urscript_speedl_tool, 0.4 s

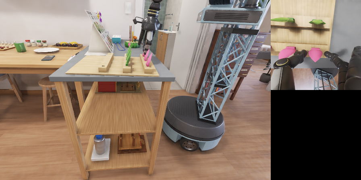R 68 150 790, -13 99 0, -5 0 100, 56, tips 0 -41 176, 30 122 160, 0 38 178, -30 122 159. Base. Camera 1072, 2 48 87, 100 -5 0

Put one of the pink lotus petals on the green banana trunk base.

speedl(in_tool([0.001, 0.000, 0.012, 0.00, 0.00, 0.00]), a=5)
rq_move(202)
set_thumb([0.000, 0.000, -0.002])
set_index([0.000, 0.000, 0.000])
set_middle([0.000, -0.019, 0.000])
set_ring([0.000, 0.000, 0.000])
set_base([0.000, 0.000, 0.000])
